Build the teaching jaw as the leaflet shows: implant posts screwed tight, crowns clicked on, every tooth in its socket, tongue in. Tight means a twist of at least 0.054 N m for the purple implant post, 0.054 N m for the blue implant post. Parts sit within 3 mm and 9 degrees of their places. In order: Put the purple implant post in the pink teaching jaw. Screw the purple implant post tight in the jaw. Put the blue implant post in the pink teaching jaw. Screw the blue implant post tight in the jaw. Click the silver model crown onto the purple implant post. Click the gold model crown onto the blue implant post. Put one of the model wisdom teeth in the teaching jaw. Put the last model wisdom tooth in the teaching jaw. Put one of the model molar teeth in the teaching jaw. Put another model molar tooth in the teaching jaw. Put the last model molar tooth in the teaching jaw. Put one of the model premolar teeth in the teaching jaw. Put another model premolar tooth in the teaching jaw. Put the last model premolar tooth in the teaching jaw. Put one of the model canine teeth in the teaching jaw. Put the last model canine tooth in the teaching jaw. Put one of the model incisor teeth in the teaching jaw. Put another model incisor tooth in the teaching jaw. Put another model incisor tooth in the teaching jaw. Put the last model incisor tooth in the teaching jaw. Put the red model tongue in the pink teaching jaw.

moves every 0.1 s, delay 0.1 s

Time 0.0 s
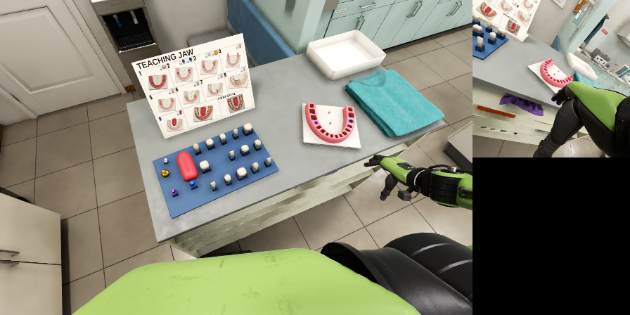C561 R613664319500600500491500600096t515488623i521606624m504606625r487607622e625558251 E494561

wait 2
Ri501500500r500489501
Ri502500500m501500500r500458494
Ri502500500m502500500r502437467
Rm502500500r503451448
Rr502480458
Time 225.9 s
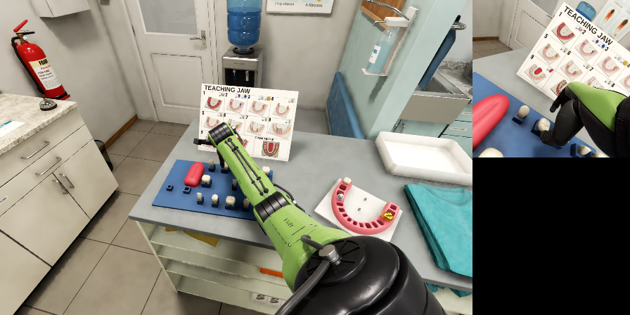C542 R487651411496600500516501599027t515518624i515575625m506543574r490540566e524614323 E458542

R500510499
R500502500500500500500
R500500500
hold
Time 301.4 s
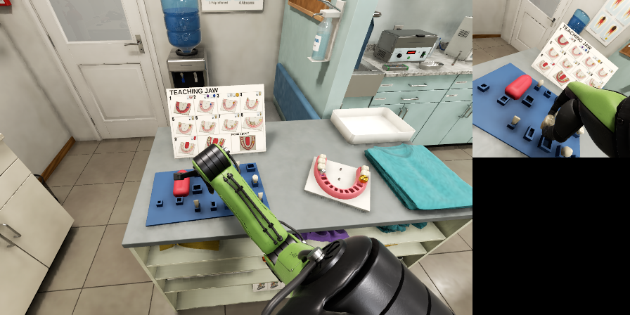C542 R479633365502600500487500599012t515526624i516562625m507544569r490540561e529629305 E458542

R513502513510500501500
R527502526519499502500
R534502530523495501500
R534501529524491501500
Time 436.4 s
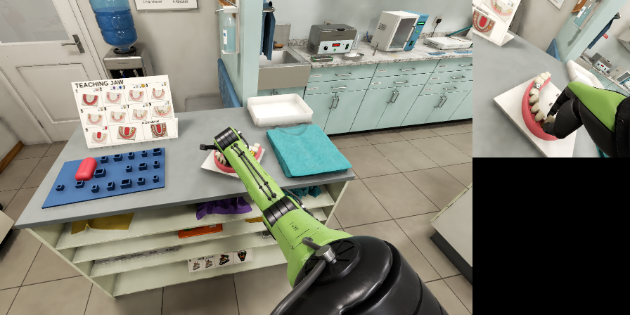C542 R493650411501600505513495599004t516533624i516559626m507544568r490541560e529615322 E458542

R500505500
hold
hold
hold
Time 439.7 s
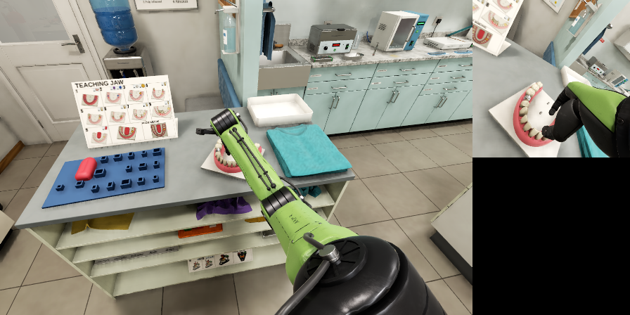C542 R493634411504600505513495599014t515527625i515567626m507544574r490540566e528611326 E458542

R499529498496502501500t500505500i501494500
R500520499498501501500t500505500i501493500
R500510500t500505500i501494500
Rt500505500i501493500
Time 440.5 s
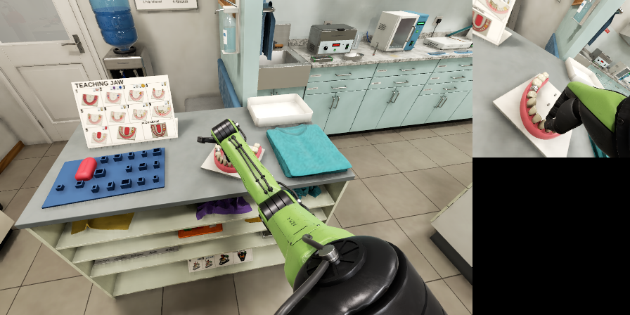C542 R493645411502600499516500599000t515539625i517551626m506544575r490540566e526613325 E458542

Rt500505498i500495498m500500497r500501498
R500500499r500500497
Rt501505498m500500497r500500497
R501502500m500500497r500500497
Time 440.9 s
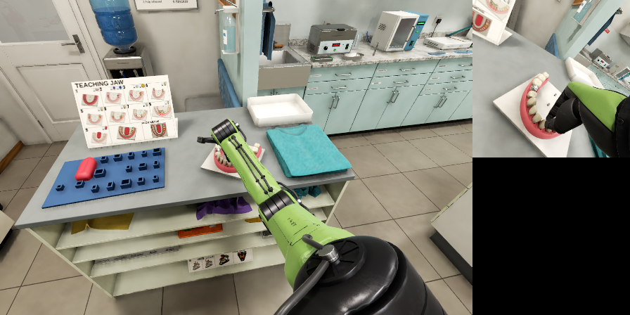C542 R493645410502600500516500599000t515540624i517551625m507544571r490540563e526613325 E458542

R501504501r500501498
R501504501m500500498
R500503500r500501499
R499503500i501496499
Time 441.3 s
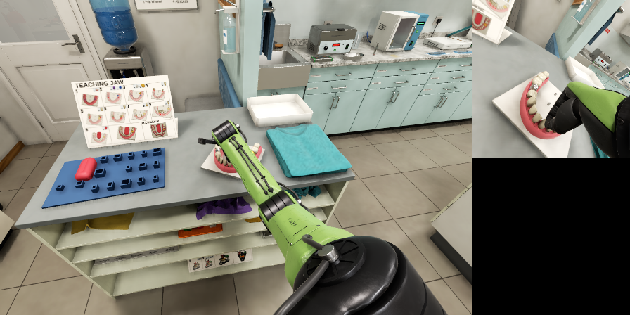C542 R493647411502600500516500599000t515540624i517551625m507544569r490541561e526613324 E458542

R499504500
Rt500504498i501495498
hold
R500501500t500503499i501497499
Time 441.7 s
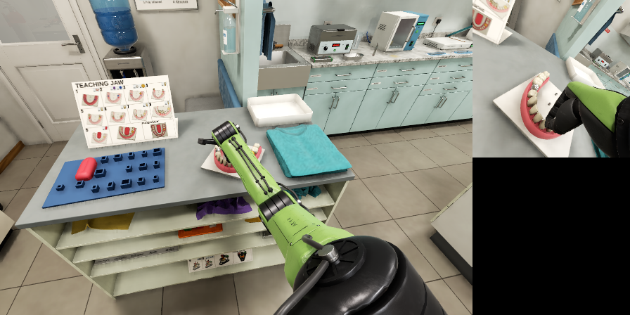C542 R493647411502600500516500599000t515541624i517549625m507544568r490542561e526613325 E458542

R501498499t501506498i501494498
R501494499
R500492500
Rt501507498
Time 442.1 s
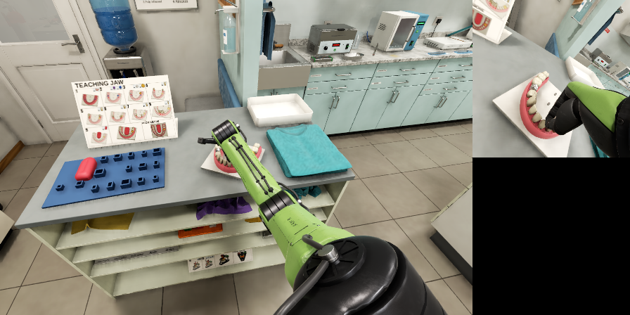C542 R493645411503600499516500599000t514541624i517549625m507544568r490542561e526613324 E458542

R500498500t501509498i501492497m500500499r500500499
R500499500500500500500t502511497i501490496m500500498r500500498
Rt503512496i502489495m500500498
Rt503513495i502487495m500500498r500501498
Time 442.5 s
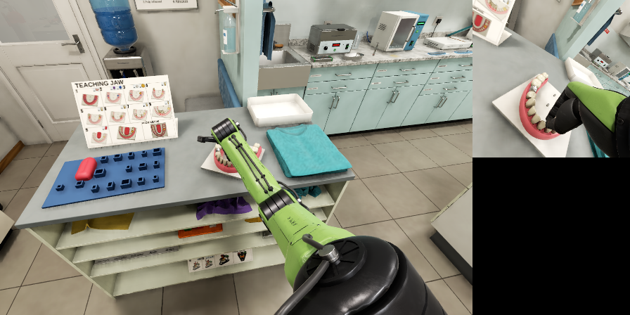C542 R493644411503600500516500599000t513541624i517550625m507544567r490542559e526612325 E458542

Rt503514495i502486495m500501498r500501498
Rt502505498i501494498m500500497r500501497
Rt502502499i501497499m500500499r500500499
Rt502502499i500501500m500499503r500499503
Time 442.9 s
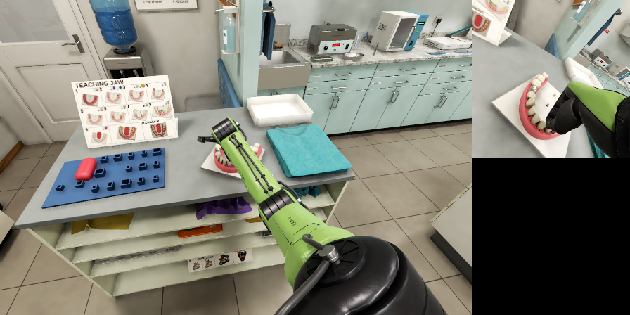C542 R493644411503600500516500599000t513539624i517549625m507544564r490543556e526612325 E458542

Ri501501500m500499505r500498505
Rt502504499i501500500m500500505r500499505
hold
hold
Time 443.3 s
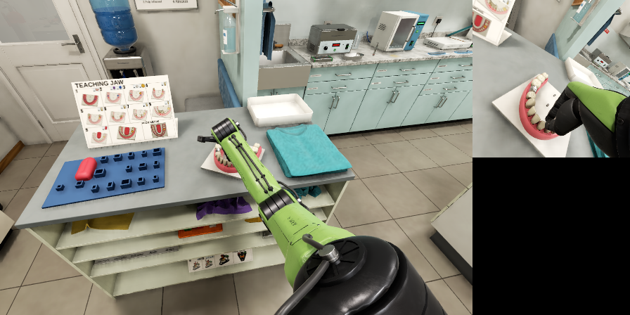C542 R493644411503600500516500599000t514538624i518549625m507544569r490541562e526612325 E458542

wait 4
Rt501504499
Ri500501500
hold
hold
Rm500500501
Rt501503499
hold
R500494500t501501499i500504501r500499501
R500484500500500499500t500492500i499514502m500500502r500499502
R500477499t501482500i499525502m500500503r500499503
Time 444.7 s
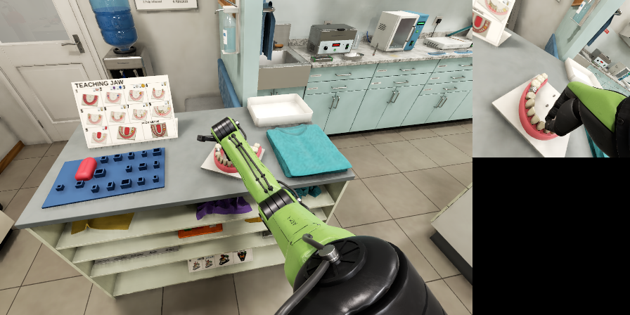C542 R493643411503600500516500599000t514538624i518550625m507544571r490541563e526612325 E458542

R500475499t501480500i498525500r500500503
R500482500500500499500i498517498m500500502
R500492500t500495500i498507499
R500498500i499501499
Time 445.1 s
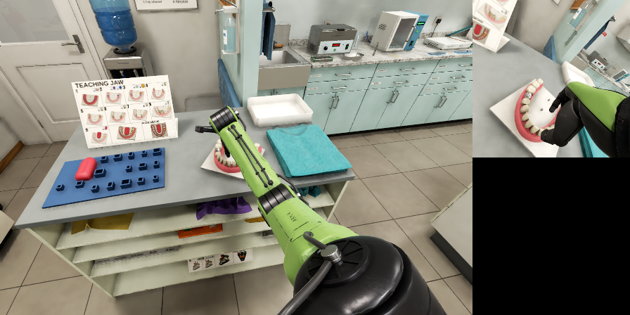C542 R493634411504600500516500599028t515518624i516576626m507544574r490540566e526609327 E458542

hold
Rt500501500
Rt500500501i500501500
Rt500493501i501509502m499500511
Rt500483502i504516502m498511533
Rt500475499i505524499m499541546
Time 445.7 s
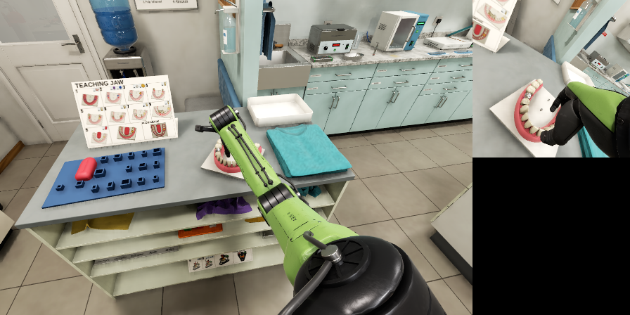C542 R493634411504600500516500599034t514514625i516581627m506543582r490540566e526609327 E458542

Rt501478497i506521497m501555537
Ri505513498m502548516
Rm501526502
hold
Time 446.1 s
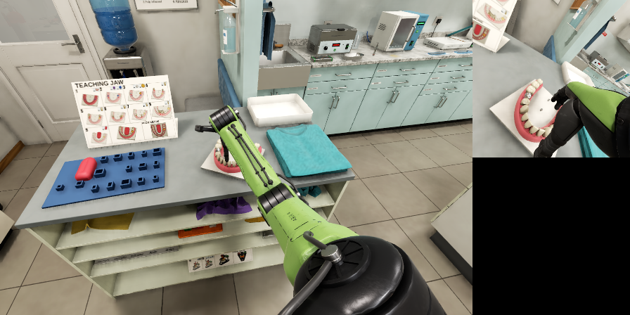C542 R493634411504600500516500599096t515489623i523606624m506600626r490540566e526609327 E458542

hold
hold
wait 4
R519500501497511501500t500509501i500496500m500496499
R539500502495523502500t500510501i500490500m500489499
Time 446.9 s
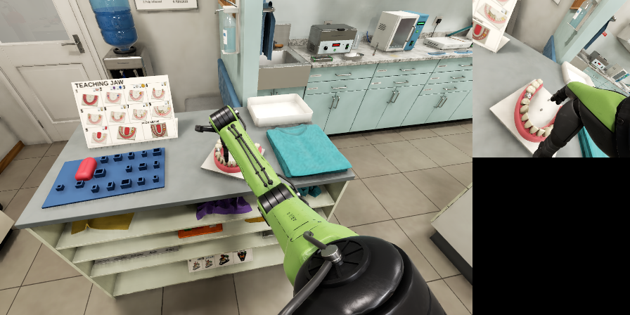C542 R493634411504600500516500599096t515488623i524604625m506606626r490540566e526609327 E458542

R551499501494531502500i500492500m500490500
R557500499494534501500t499504500i500500498
R560500497495536500500t500503500i500503499
R560500494496537499500t500501500i500499500
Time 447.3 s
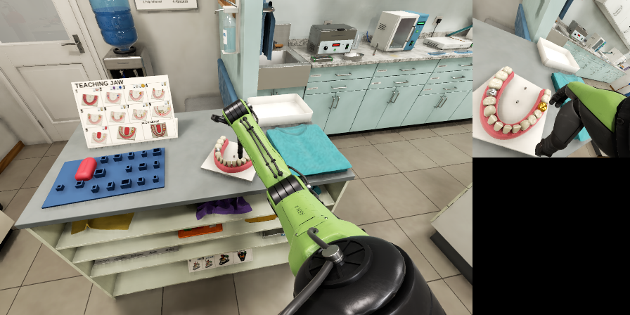C542 R513634411499600491555508583082t515498624i524595625m506595625r490540566e532604331 E458542

R560499492497538498500i500498500
R559499491498537497500
R559499490499537496500
R558500488500537496500
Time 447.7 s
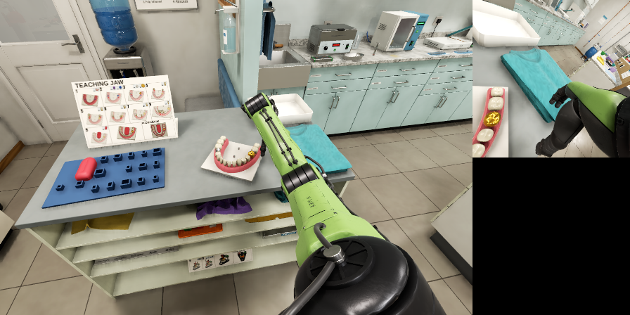C542 R538634408495599488591510540080t515499624i523594625m506595625r490540566e540598334 E458542

R556500486501536495500
R554500484501534494500
R546499484502529494500
R535499486502523495500
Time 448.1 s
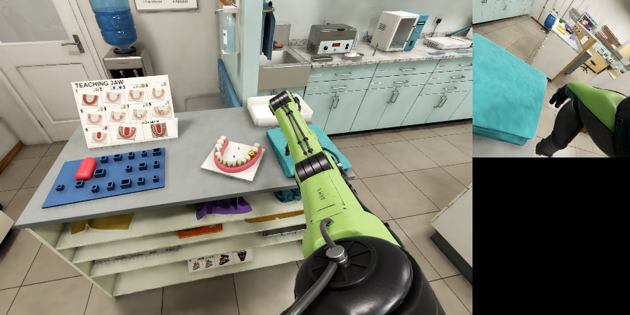C542 R563634403495600491599503487080t515499624i524595625m506595625r490540566e547591336 E458542

R519500492501513497500
R506500497
R500500499
hold
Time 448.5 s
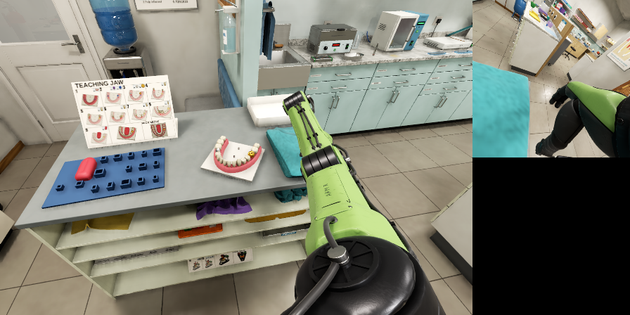C542 R573634400498600494594499465080t515499624i524595625m506595625r490540566e550588337 E458542

hold
R500500499500500500500 B501500504
B504500511
R498500500 B507500520
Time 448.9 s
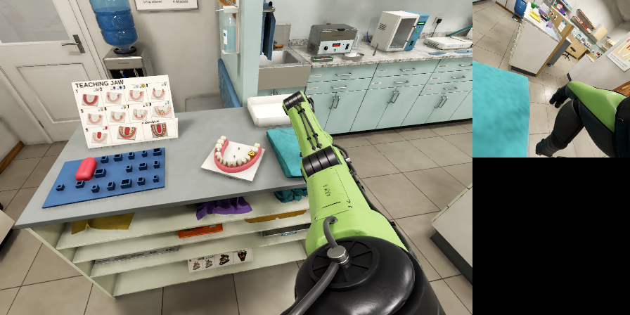C542 R573634399499600493594499465080t515499624i524595625m506595625r490540566e550588337 E458542

R497500501 B509500526
R497500501 B511500532
B513500539
B515501546
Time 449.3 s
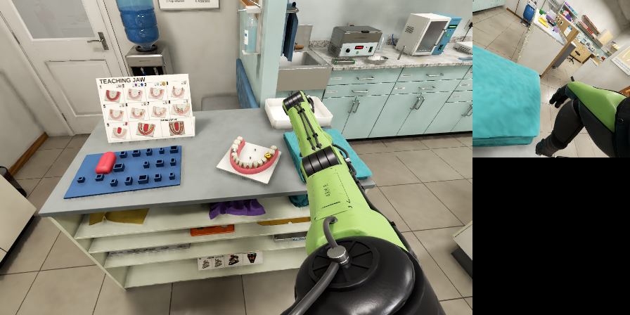C542 R572634399499600494594499465080t515499624i524595625m506595625r490540566e550588337 E458542

R498499500 B517501554
B519501558
R498500500 B521501563
B522501568
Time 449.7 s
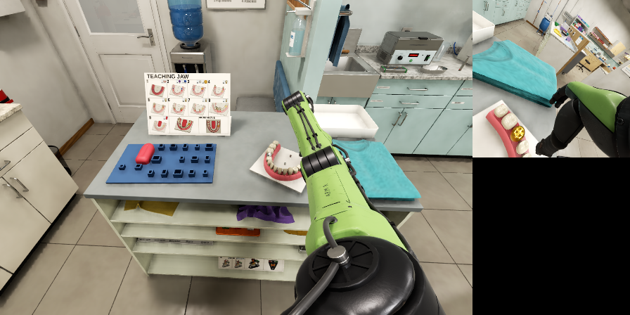C542 R572634399498600494594499466080t515499624i524595625m506595625r490540566e549588337 E458542

B523501572
B524502575
R498499500 B525502577
B525502578
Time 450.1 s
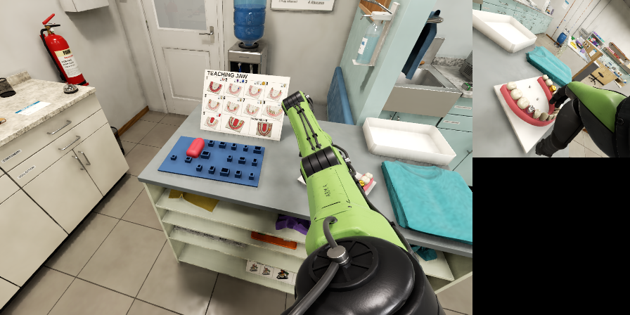C542 R572634399498600493594499466080t515499624i524595625m506595625r490540566e545588339 E458542

B525502578
B525502579
B525502578
B524502576
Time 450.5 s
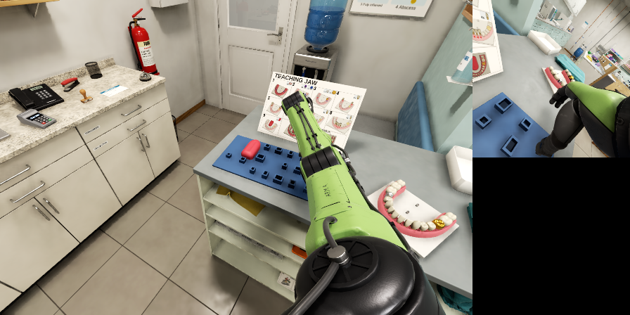C542 R572634399498600494594499466080t515499624i524595625m506595625r490540566e545588339 E458542

B523502574
B522502570
B521501567
B520501562
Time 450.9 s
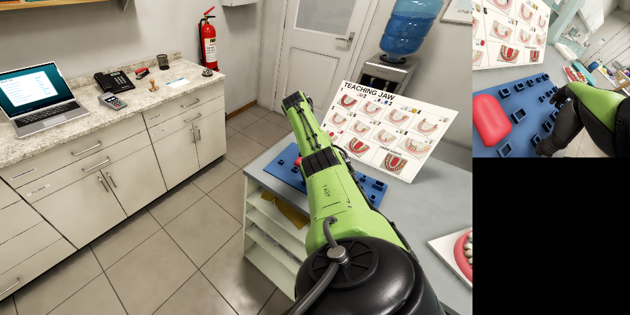C542 R572634399499600493594499466080t515499624i524595625m506595625r490540566e550588337 E458542

R501500499 B518501558
B516501552
B514501545
R501499500 B512501539
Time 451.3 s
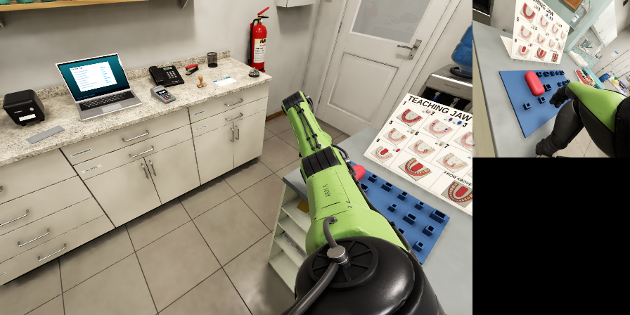C542 R572634399499600493594499466080t515499624i524595625m506595625r490540566e548588338 E458542

B509501532
R501499500 B507501524
B505501517
R502499499 B502501510
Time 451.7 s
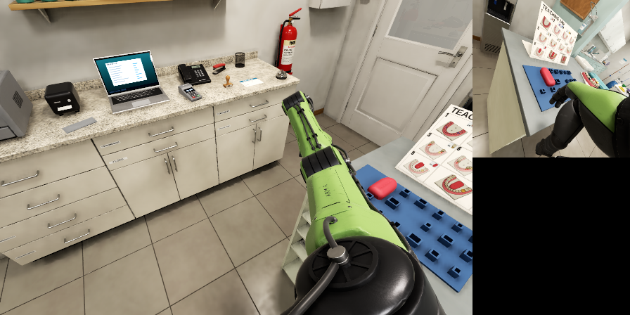C542 R572634399499600493594499466080t515499624i524595625m506595625r490540566e549588337 E458542

B503501500
B509500489
B519500474
R499501502 B528499459
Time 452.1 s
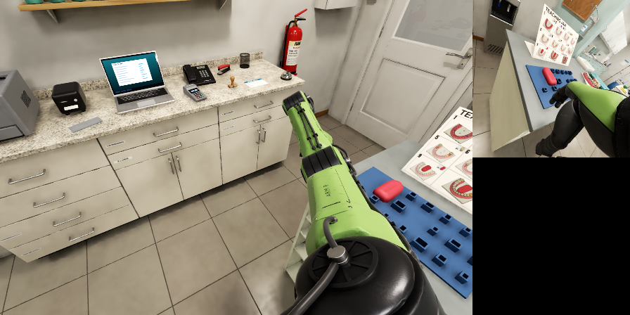C542 R572634400499600494594499465080t515499624i524595625m506595625r490540566e549588338 E458542

B536498444
R502501501 B543497433
B549496426
B553496421
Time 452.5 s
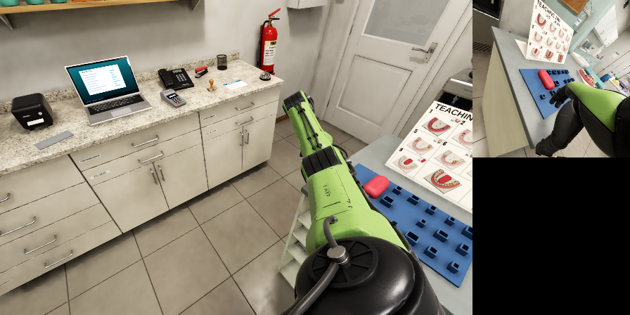C542 R573634399499600493594499465080t515499624i524595625m506595625r490540566e550588337 E458542

B556495418
B557494417
R501500500 B558494418
B556495423
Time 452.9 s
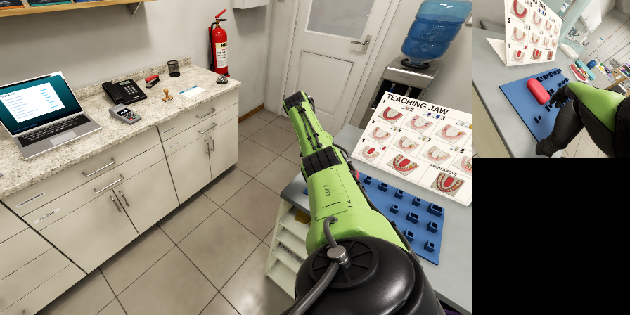C542 R573634399499600493594499465080t515499624i524595625m506595625r490540566e551588337 E458542

B552495430
B547495436
B541496446
R500500499 B533497459
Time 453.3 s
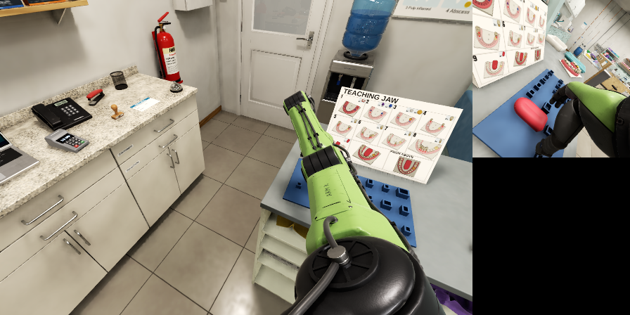C542 R574634399499600493594499465080t515499624i524595625m506595625r490540566e551588336 E458542

B525498470
R499499498 B516498481
R499499498 B507498492
R499499498
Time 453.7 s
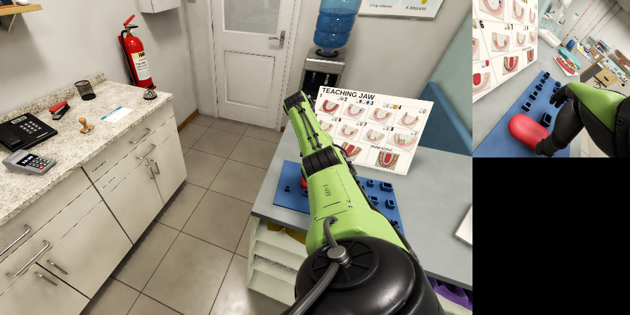C542 R573634399499600493594499465080t515499624i524595625m506595625r490540566e550588336 E458542

hold
hold
hold
hold
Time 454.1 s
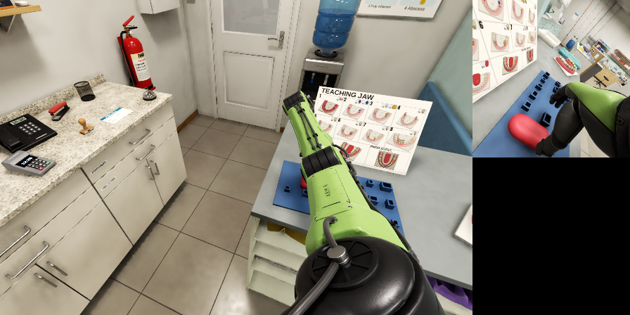C542 R573634399499600493594499465080t515499624i524595625m506595625r490540566e550588337 E458542

R503519499 B500500500
R505538498
R504544498502501500500
R502538499503501499500
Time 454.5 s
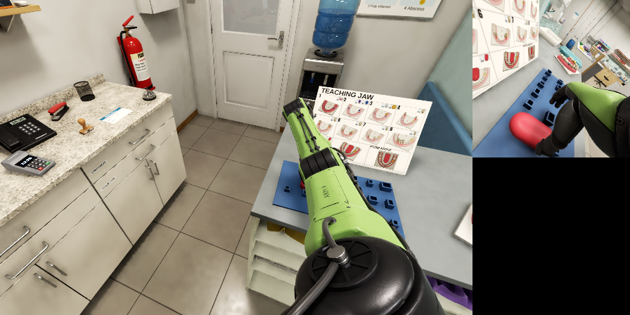C542 R574645399499600494594499465080t515499624i524595625m506595625r490540566e547591337 E458542

R500523499
hold
hold
hold
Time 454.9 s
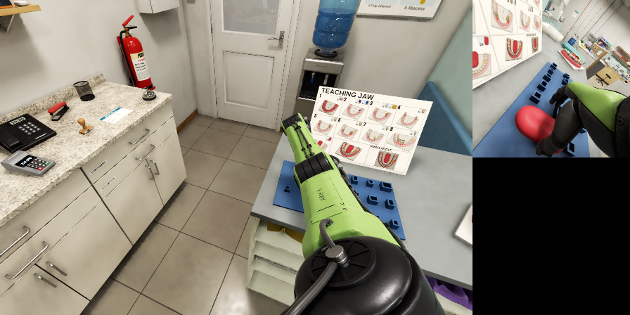C542 R574653398499600496594499465080t515499624i524595625m506595625r490540566e546592336 E458542

hold
R499510501502500500500
R499519501504499499500
R499520500503499499500
